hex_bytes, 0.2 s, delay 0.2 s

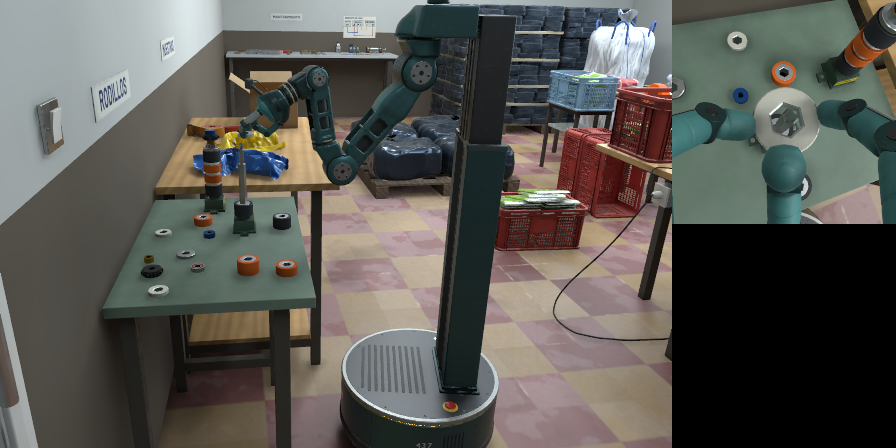R -233 343 1568, -62 76 22, 52 18 83, 41, tips 0 -30 143, 30 17 155, 19 -11 99. Base. Camera 636, 1 36 93, 100 -2 0

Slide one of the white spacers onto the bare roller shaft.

81D81B83680D7F2811D22800800800800800800800800800800800800
